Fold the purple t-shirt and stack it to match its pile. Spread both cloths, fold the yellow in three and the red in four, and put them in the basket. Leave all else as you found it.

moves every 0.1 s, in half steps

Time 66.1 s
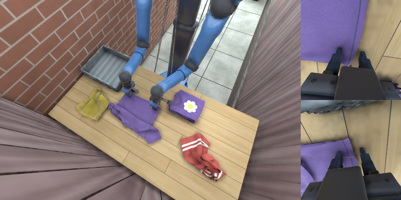C566 R450740373500600500552500586043e476689448 L499740346500600500551500586044e558689399

hold
hold
R500500500
R500502500
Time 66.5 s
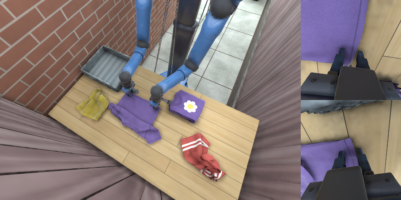C566 R450740373500600500552500586032e476689448 L499740346500600500551500586032e558689399

R500502500500500500490 L500500500500500500487
R501502502500500500490
R501502502500500500497
R500502500 L500502500
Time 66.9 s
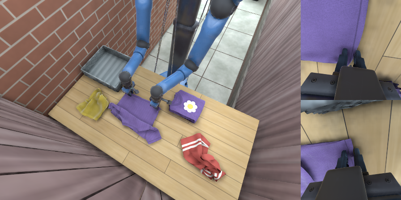C566 R450741373500600500552500586019e476689449 L499740346500600500551500586019e558689399

R500502500
R500502500 L500502500
R500502500500500500491 L501502502500500500490
R500502500500500500491 L501502502500500500490
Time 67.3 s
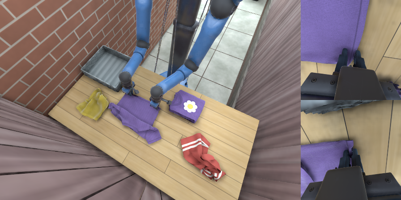C566 R450741373500600500552500586009e476689448 L499741346500600500551500586019e558689399

R500502500500500500495 L500502500500500500490
R500502500500500500495 L500502500
R500502500500500500495 L500502500500500500492
R501504502
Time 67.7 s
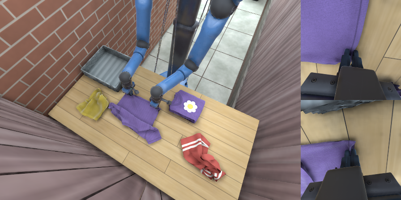C566 R450742373500600500552500586003e476689448 L499741346500600500551500586009e558689399

L500502500
L500502500
L500502500500500500495
R500504500 L500504500
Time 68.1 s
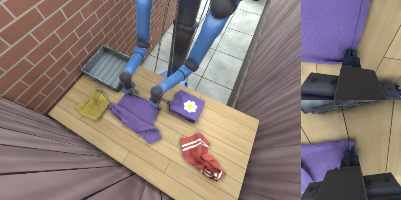C566 R450742373500600500552500586003e476689449 L499742346500600500551500586002e558689399

hold
R501506502
hold
R501504502 L500504500
hold
L500504500
hold
R501506502
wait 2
L500506500
hold
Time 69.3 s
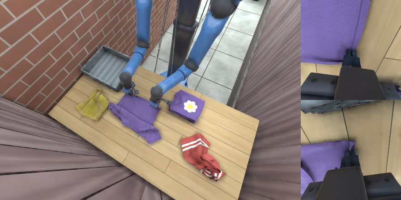C566 R450742373500600499552501586003e476689449 L499742346500600500551500586002e558689399

L500504500
hold
hold
hold
hold
R501504502
hold
R500506500
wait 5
R501504502
hold
hold
R500506500
hold
hold
hold
L500506500
R501504502
hold
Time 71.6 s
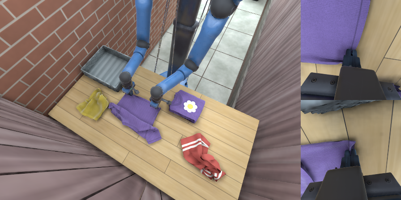C566 R450742373500600500552501586003e476689448 L499742346500600500551500586002e558689399

R500506500 L500504500
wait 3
R500504500
L500506500
hold
hold
R506494506 L507494505
R509484513502498499500 L513484511
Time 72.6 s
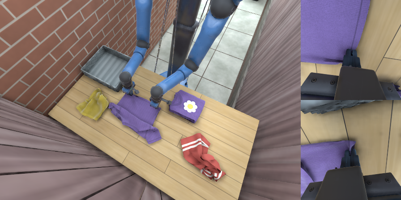C566 R450741374500600500552500586003e477690449 L500741346500600500551500586002e559689399

R516484521 L518484520
R520490528 L520490528
R522496532 L519496531
R521496530 L519496531500498500500
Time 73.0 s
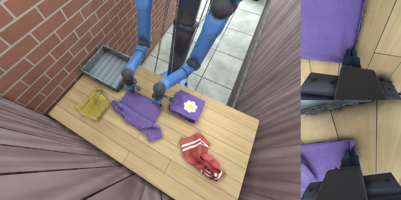C566 R454739379500600500551500586003e479691454 L503739351500600500551500586002e563691403

R521496530 L520498528
R519498531 L520498528
R519498531 L520498528
R520498528 L520498528
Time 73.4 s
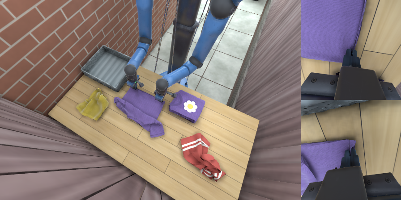C566 R459738386500600500551500586003e481692461 L508738358500600500551500586002e569692408

R512498518 L512498518
hold
hold
hold
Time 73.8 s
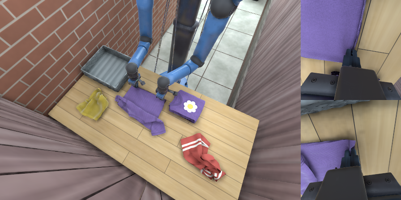C566 R460738388500600500551500586003e482692464 L509738360500600500551500586002e570692410

hold
hold
hold
hold
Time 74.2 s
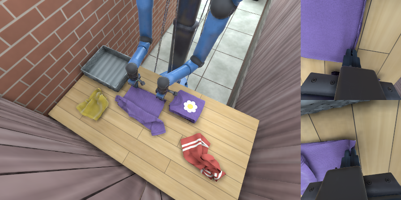C566 R460738388500600500551500586003e482692464 L509738360500600500551500586002e570692410

hold
hold
R507502510 L506502511
R514506522 L514506522
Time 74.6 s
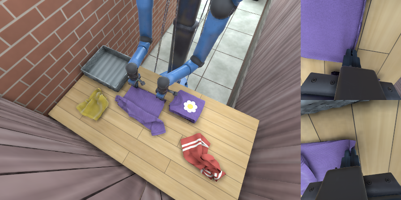C566 R461738388500600500551499586003e482692464 L510739361500600500551500586002e571692410

R517508527 L519508526
R519506526 L519506526
R519506526 L517506527
R515506524 L515508524
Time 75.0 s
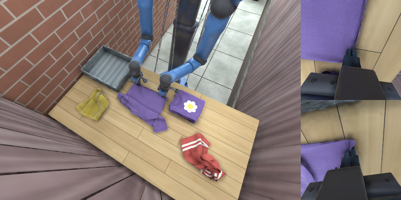C566 R464740394500600500551500586003e484692471 L513740366500600500551500586002e576692415

R508504514 L509504513
R503502505 L503500505
hold
hold
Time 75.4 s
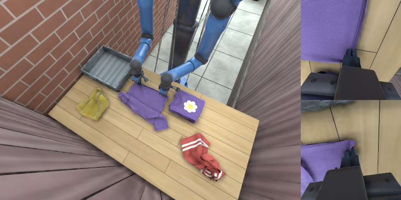C566 R466741396500600500551500586003e485692473 L515741368500600500551500586002e578692416

hold
hold
R500498500500500500532
R501498502
R501498502
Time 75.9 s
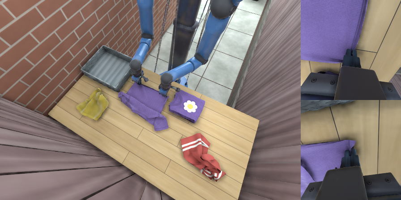C566 R466740396500600500551500586003e485692473 L515741368500600500551500586002e578692416

R501492502
R503460501500490500500 L500500500
R504434495500480500500
R501446481499474503500
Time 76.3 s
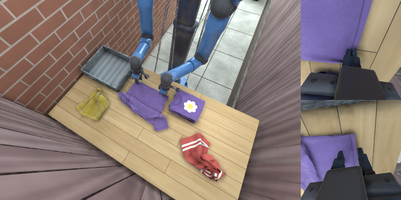C566 R466731396500600500542500591035e484692472 L515741368500600500551500586002e578692416

R497472470499470503500
R493482463499468503500
R493484461499468503500
R493484463499468503500
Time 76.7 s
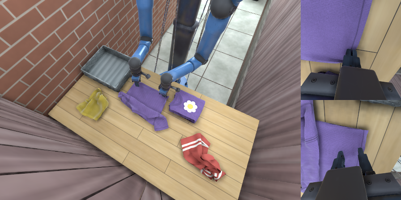C566 R465727389498600499522501598035e483692464 L515741368500600500551500586002e578692416

R496484463498468501500
R496484463496468502500
R495484462497468504500
R495482462497468504500
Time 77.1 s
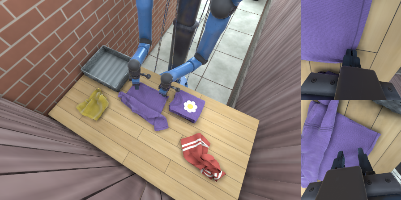C566 R464723379496600497494503600035e481691456 L515741368500600500551500586002e578692416

R495482462499468503500
R493484463499468503500
R493484463496468502500
R495484462496468502500
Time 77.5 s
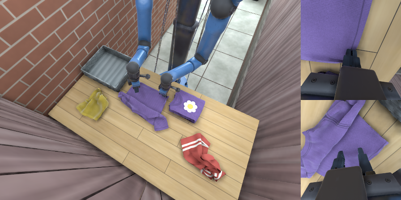C566 R463720371496600494470504595035e480690449 L515741368500600500551500586002e578692416

R495484462497468504500
R494484464499466503500
R493484465501466502500
R493484465501466502500
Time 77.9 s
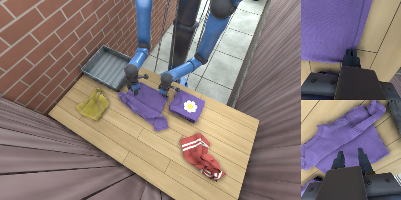C566 R461716363496600493446504584035e478687441 L515741368500600500551500586002e578692416

R493484465502466504500
R493484465502468504500
R493484465501468502500
R493484465501466502500
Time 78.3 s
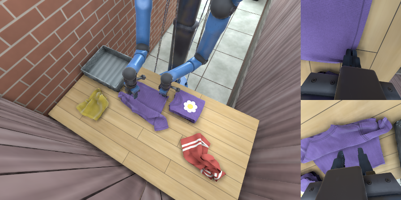C566 R459713355496600493426501568035e477684433 L515741368500600500551500586002e578692416

R493484465501466502500
R493484465501466502500
R493484465500466504500
R493484465500466504500
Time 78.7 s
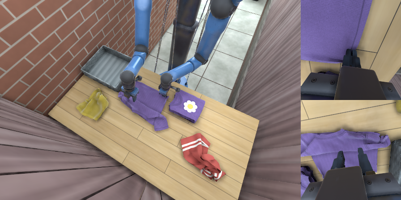C566 R458710347495600493411499546035e475680426 L515741368500600500551500586002e578692416

R495486469501470502500
R497490481501482502500
R499496494
hold
hold
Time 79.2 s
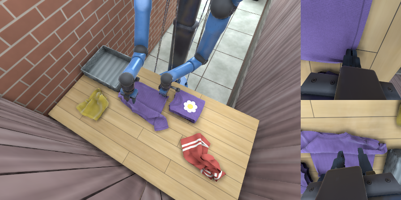C566 R457708344495600493407498535035e474678422 L515741368500600500551500586002e578692416

hold
hold
R500504500 L500498500
R500514500e500514500 Le500514500
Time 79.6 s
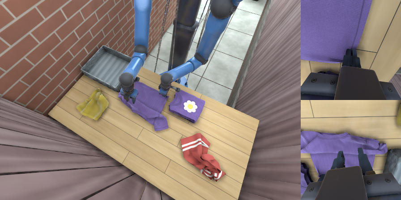C566 R457709344495600493407498536035e474678422 L515741368500600500551500586002e578692416

R500524500e499526498 Le497526499
R500528500e499532498 Le496534497
R500530500e499534498 Le495534496
R500532500e500534500 Le494534497
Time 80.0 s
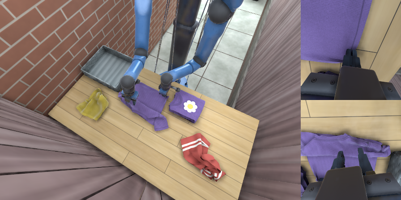C566 R457716344495600493407498536035e474684422 L515741368500600500551500586002e577699415

R500530500e500532500 L500500500e493532495
R500524500e500526500 Le495526496
R501516502e500518500 L500500500
hold
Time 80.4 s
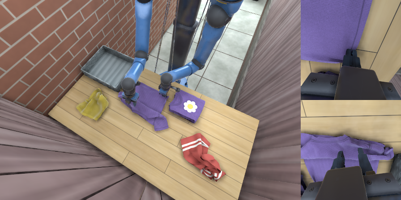C566 R457720344495600493407498536035e474690422 L515741368500600500551500586002e576705414

hold
R500500500
hold
hold
R498520480504508495505
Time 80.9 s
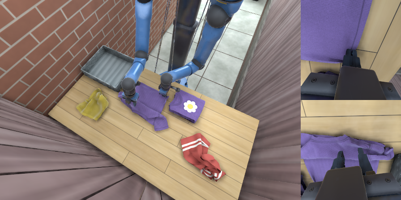C566 R457721343495600493407498536035e474690422 L515741368500600500551500586002e576705414

R497538461508518493500
R497542452510522493500
R499542455508522493500
R499542473504514495500
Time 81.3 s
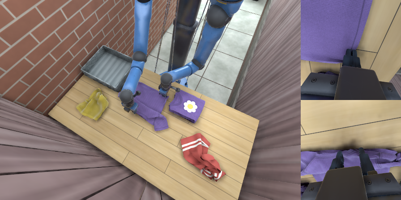C566 R456731334500600500414500550040e472683412 L515741368500600500551500586002e576705414

R500542491
R500540500
R501538502
R500524500
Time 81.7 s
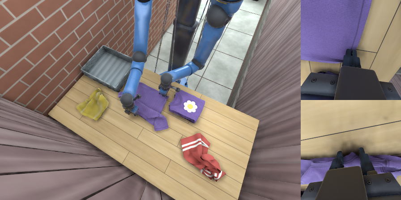C566 R456739333501600500414500551040e472682411 L515741368500600500551500586002e576705414

hold
hold
hold
hold
hold
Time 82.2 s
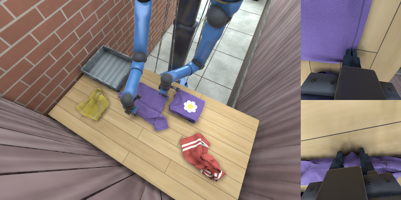C566 R456740333500600500414500551040e472682411 L515741368500600500551500586002e576705414

R500502500
hold
R500502500500500500490
R500502500500500500490
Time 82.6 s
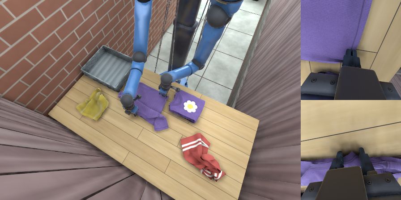C566 R456740333501600500414500551040e472682411 L515741368500600500551500586002e576705414

R500502500500500500490
R500502500500500500490
hold
R501502502
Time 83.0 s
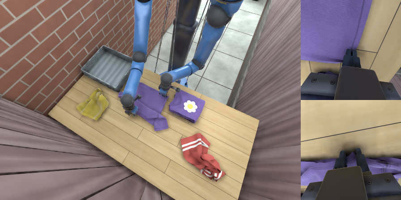C566 R456741333501600500414500551026e472682411 L515741368500600500551500586002e576705414

R501502502500500500490
R500502500500500500490
R500502500
R500502500
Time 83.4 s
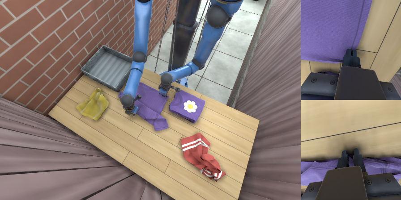C566 R456741333501600500414500551016e472682411 L515741368500600500551500586002e576705414

R500502500500500500492
R500502500500500500492
R500502500500500500495
R501502502
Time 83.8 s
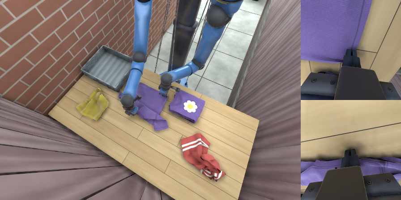C566 R456742333501600500414500551003e472682411 L515741368500600500551500586002e576705414

R501504502
hold
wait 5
R494486494495500503500
R490474490491500505500
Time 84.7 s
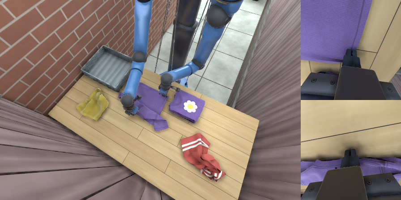C566 R456741333500600499414500551003e472683412 L515741368500600500551500586002e576705414

R488466486489500506500
R487468484489500506500
R480476475486500508500
R470486466480500509500
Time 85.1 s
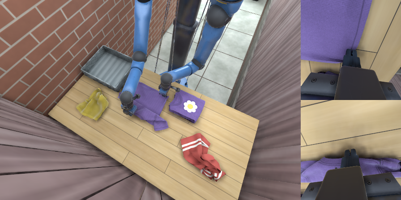C566 R452734329495599490414501551003e472683413 L515741368500600500551500586002e576705414

R468492463477500508500
R468494463478500505500
R468492463478500505500
R468492463479500507500
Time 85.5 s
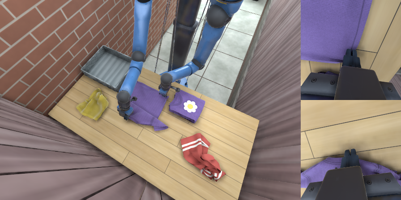C566 R445733320490596474414505550003e470683413 L515741368500600500551500586002e576705414

R469498464480500506500
R469504464482500505500
R470506466484500504500
R470506466484500504500
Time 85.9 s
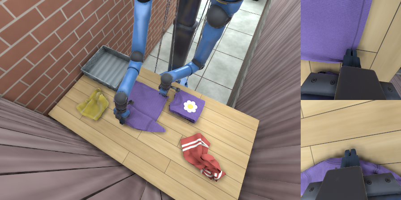C566 R438733312486591461413508549003e468682412 L515741368500600500551500586002e576705414

R470506466484500504500
R472506470486500503500
R482502480
hold
